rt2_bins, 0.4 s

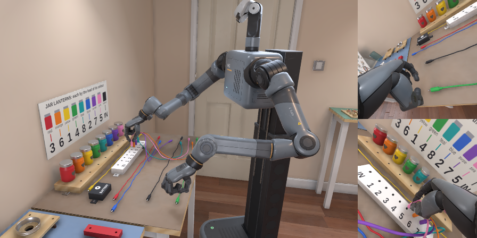R 618 -136 89, 4 -1 -100, 98 -19 4, 0, tips 24 41 122, 25 60 124, 6 44 75, -13 40 66. L 461 344 58, 0 0 -100, -100 -1 0, 7, tips 17 -29 107, 25 -63 109, 6 -44 75, -13 -40 67. Base. Camera 597 1139 617, -17 -93 -31, -98 17 1

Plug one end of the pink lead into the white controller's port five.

0 130 126 121 128 128 128 255 128 128 128 128 128 128 128 128 128 128 128 128 128 128 128 128 128 128 234 128 128 128 128 128 128 128 128 128 128 128 128 128 128 128
